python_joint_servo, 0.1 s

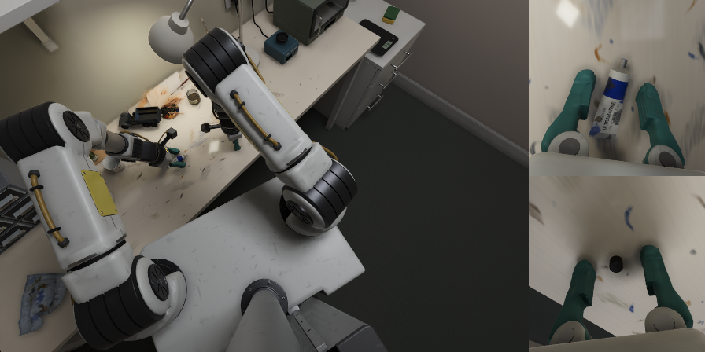R joints -18 58 -15 106 -139 -20 -112, 432 -148 15, 1 2 -100, 99 -12 0, 44. L joints -2 62 3 98 -119 -28 -144, 462 54 18, 5 -46 -89, -100 0 -5, 40. Torso joints 679. Camera -8 -27 805, 31 -18 -93, -49 -87 0
right.servo_j([-0.308, 1.014, -0.254, 1.856, -2.422, -0.358, -1.959])
right.gripper.move(0.044)
left.servo_j([-0.039, 1.087, 0.059, 1.716, -2.081, -0.485, -2.510])
left.gripper.move(0.040)
torso.move(0.679)

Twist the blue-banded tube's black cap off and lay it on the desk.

right.servo_j([-0.308, 1.004, -0.255, 1.865, -2.422, -0.357, -1.961])
left.servo_j([-0.041, 1.075, 0.056, 1.724, -2.083, -0.489, -2.506])
